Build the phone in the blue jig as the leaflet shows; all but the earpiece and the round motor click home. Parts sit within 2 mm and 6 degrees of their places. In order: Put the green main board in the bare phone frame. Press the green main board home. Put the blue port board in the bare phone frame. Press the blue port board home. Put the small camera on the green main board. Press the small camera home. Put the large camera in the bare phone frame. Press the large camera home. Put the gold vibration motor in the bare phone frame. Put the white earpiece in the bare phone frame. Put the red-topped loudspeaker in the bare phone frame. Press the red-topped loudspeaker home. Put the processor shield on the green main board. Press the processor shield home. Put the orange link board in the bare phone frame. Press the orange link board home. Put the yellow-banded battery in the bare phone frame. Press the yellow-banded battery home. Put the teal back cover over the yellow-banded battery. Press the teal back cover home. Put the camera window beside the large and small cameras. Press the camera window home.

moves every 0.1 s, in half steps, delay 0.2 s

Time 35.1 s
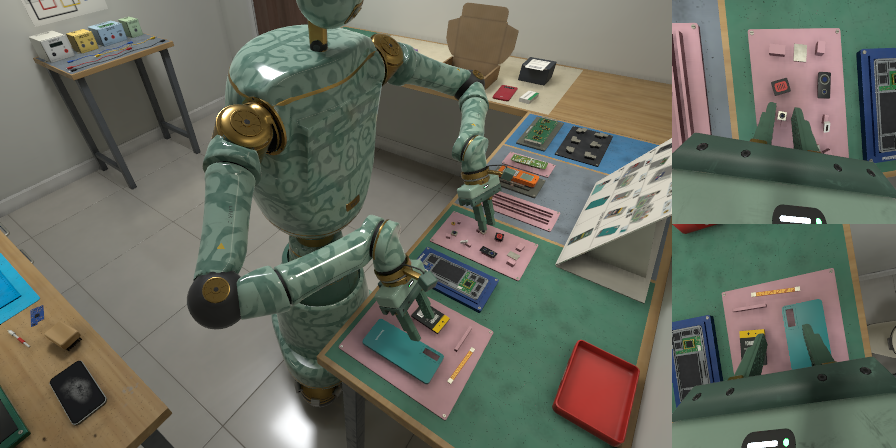C542 R538671360541587471443499418050e451620342 L593681442527587460419498441023e592623535

L498520501
L500516500
L499510498
L498504501
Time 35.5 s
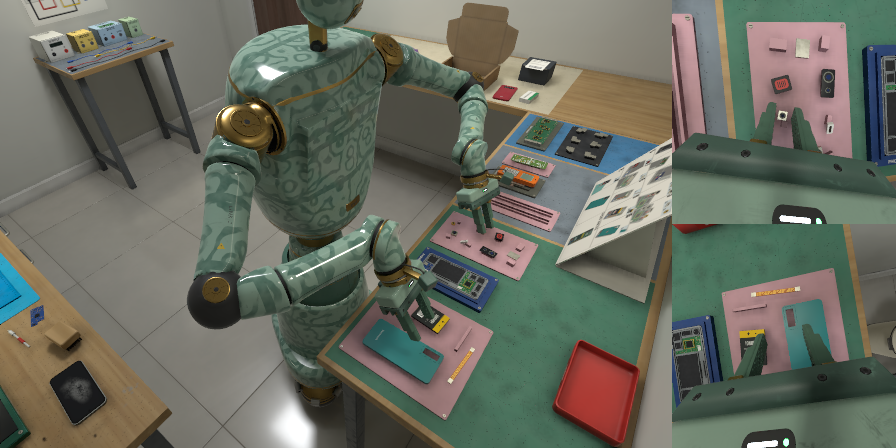C542 R538671360541587471443499418050e451620342 L593684443527588460420498441023e592624534

L498502501
hold
hold
L501500502500498500487
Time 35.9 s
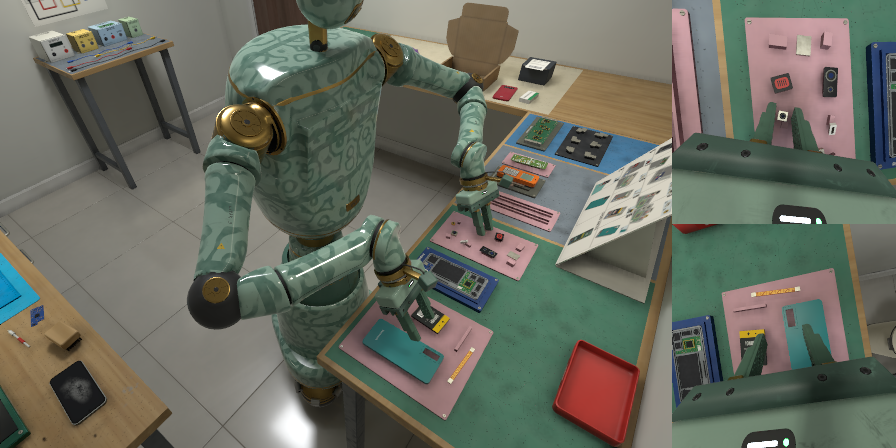C542 R538671360541587471443499418050e451620342 L593685442527588460420498441023e592625534

hold
L500498500
hold
L500498500500500500497
